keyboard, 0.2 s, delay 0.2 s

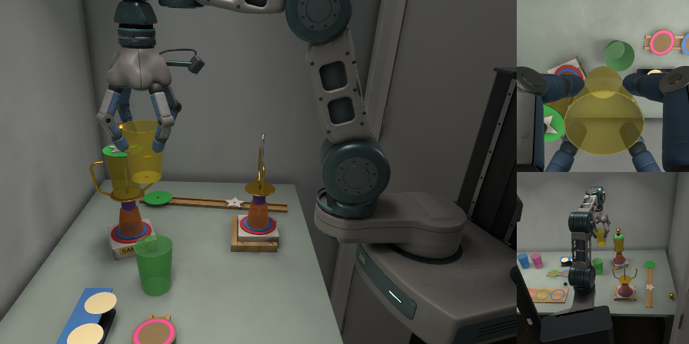R -197 237 652, -1 100 0, -67 -1 -74, 63, tips 0 -40 157, 42 0 157, 0 42 157, -41 0 157. Base. Camera 553, 2 41 91, 100 -5 0

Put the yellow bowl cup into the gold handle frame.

> d35 r15 w25 e1 x15
